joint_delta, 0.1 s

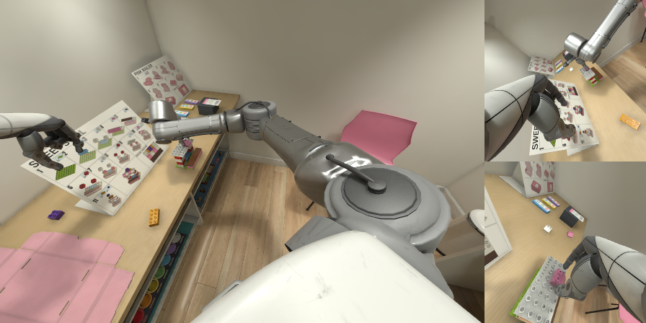R joints 69 35 -72 80 42 -92 107, 784 -192 123, 0 0 -100, 67 -74 0, 23, tips 14 23 135, 16 78 136, 7 47 79, -11 43 70. L joints 78 65 -60 125 73 -67 36, 619 134 334, 8 7 -99, -73 68 -1, 27, tips 14 -21 134, 17 -81 136, 7 -47 80, -11 -43 71. Torso joints 714. Base. Head -36 47. Camera 122 -47 632, 55 -40 -73, -59 -81 0

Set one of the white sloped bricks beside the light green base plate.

R517511508514516483494498t500501499i500499500m500500501r500500501 L469536494516460502514502t500501500i500499500m500500500r500500500 B500500500 E500500
